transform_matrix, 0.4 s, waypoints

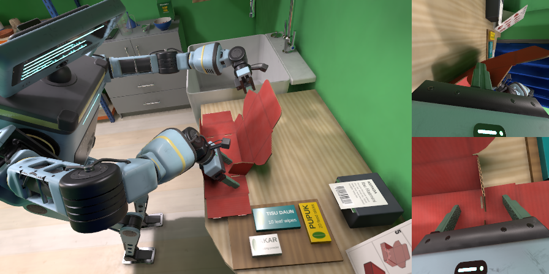R 611 -158 821, 57 2 -82, 11 -99 6, 95. L 727 77 925, 15 -89 -43, -23 -45 86, 0. Base. Camera 597 -631 1460, -7 72 -69, 99 -3 -14
right matrix: 0.812 0.111 0.573 0.611 0.124 -0.992 0.016 -0.158 0.571 0.058 -0.819 0.821; gripper: 0.095
left matrix: 0.962 -0.229 0.146 0.727 0.028 -0.450 -0.893 0.077 0.270 0.863 -0.427 0.925; gripper: 0.000
base: 0.000 0.000 0.000

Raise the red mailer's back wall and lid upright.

right matrix: 0.808 0.110 0.579 0.610 0.131 -0.991 0.007 -0.160 0.575 0.070 -0.815 0.811
left matrix: 0.988 0.141 -0.062 0.659 0.002 -0.418 -0.909 0.074 -0.154 0.897 -0.413 0.958
